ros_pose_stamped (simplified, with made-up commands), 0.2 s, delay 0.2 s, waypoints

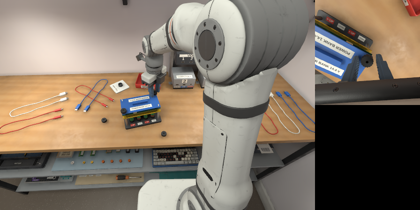R 501 156 120, 0 0 -100, 76 -65 0, 34. Base. Camera 3 149 582, 67 -1 -74, -1 -100 0
pose: {position: {x: 0.5013, y: 0.1559, z: 0.1199}, orientation: {x: -0.907, y: -0.421, z: -0.003, w: 0.001}}
gripper: {position: 0.0337}
base: {forward: 0.0000, left: 0.0000, turn_left: 0.000}

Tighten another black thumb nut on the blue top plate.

pose: {position: {x: 0.5010, y: 0.1563, z: 0.1198}, orientation: {x: -0.603, y: -0.798, z: -0.001, w: 0.000}}
